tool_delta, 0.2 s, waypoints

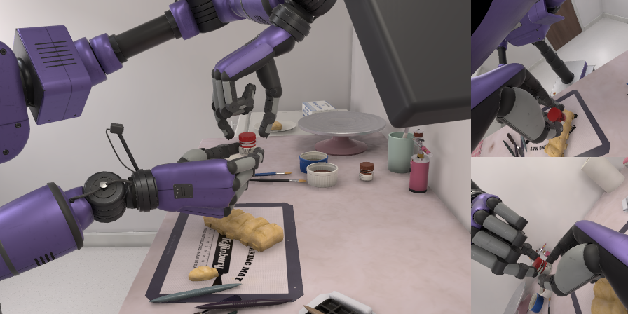R 3 328 996, 56 -3 83, 83 4 -56, 16, tips 27 54 218, 26 113 219, 11 79 109, -17 75 98, -39 73 89. L 9 275 1005, -1 100 1, 100 1 -2, 32, tips 26 -41 218, 26 -123 219, 11 -76 126, -17 -72 113, -38 -70 101. Camera 506, -2 32 95, 100 6 0

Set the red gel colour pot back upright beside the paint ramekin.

R500500501500500500485t503532490i505469490m500500500r500500500l501499500 L500501501500499468501t500500500i500501500m500500504r500501502l501501502
